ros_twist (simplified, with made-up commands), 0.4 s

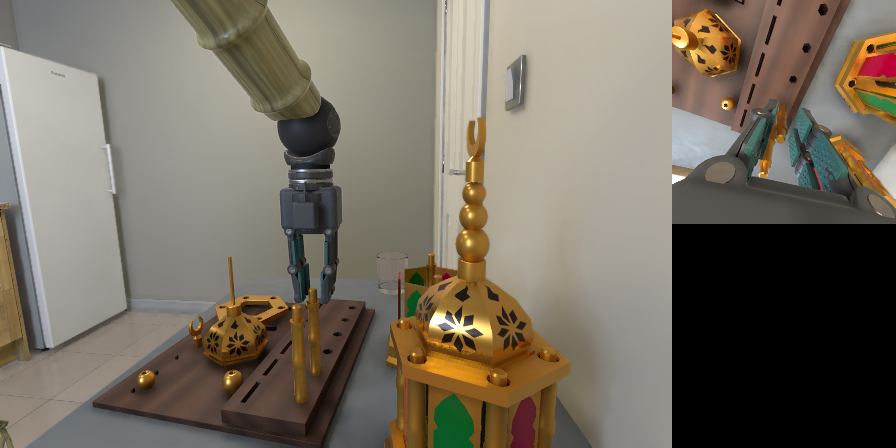R 742 -178 160, 0 0 -100, 90 -43 0, 26. Base. Camera 638 -674 334, 27 95 -16, 96 -28 -3

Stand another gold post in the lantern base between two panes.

twist: {linear: {x: 0.000, y: -0.001, z: -0.002}, angular: {x: 0.00, y: 0.00, z: 0.00}}
gripper: {position: 0.009}
cmd_vel: {linear: {x: 0.000, y: 0.000}, angular: {z: 0.000}}
